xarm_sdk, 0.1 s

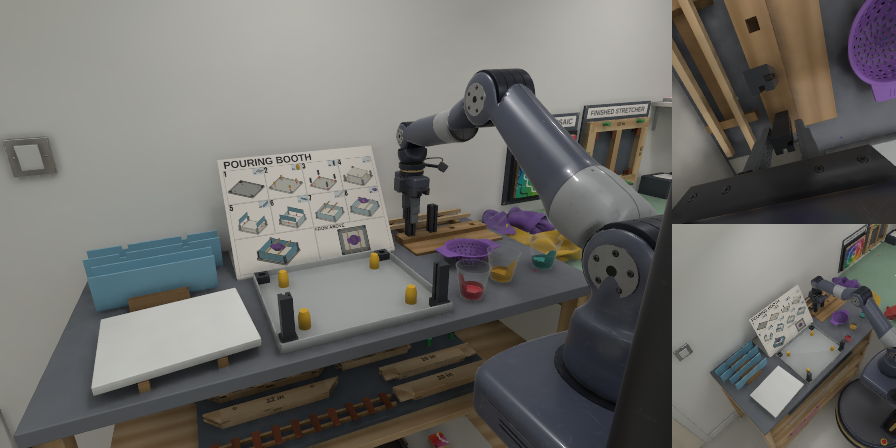R 696 -34 77, 0 0 -100, -100 1 0, 33. Base. Camera -234 516 443, 89 -31 -34, -35 -94 -4
arm.set_servo_cartesian([695.7, -34.2, 76.9, -179.9, 0.0, -90.5])
arm.set_gripper_position(254)
base.move(0.0, 0.0, 0.0)

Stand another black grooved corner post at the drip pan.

arm.set_servo_cartesian([696.1, -35.1, 77.1, -179.9, 0.0, -90.5])
arm.set_gripper_position(3)
